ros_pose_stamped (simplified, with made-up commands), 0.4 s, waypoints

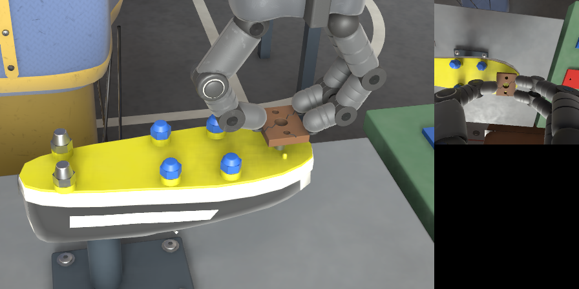R 548 334 191, 1 0 -100, -9 100 0, 30, tips 0 -28 159, 15 25 160, -15 24 160. Camera 1050 174 568, -77 16 -61, 17 99 4
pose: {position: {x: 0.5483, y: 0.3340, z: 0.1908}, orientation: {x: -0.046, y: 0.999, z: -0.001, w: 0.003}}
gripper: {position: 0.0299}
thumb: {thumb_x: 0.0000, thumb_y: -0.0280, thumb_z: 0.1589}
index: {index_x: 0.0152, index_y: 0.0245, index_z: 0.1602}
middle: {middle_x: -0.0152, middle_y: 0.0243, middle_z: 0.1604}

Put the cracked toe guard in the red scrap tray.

pose: {position: {x: 0.5554, y: 0.3261, z: 0.2023}, orientation: {x: -0.044, y: 0.999, z: -0.002, w: 0.000}}
gripper: {position: 0.0156}
thumb: {thumb_x: 0.0000, thumb_y: -0.0219, thumb_z: 0.1556}
index: {index_x: 0.0152, index_y: 0.0188, index_z: 0.1581}
middle: {middle_x: -0.0152, middle_y: 0.0186, middle_z: 0.1582}
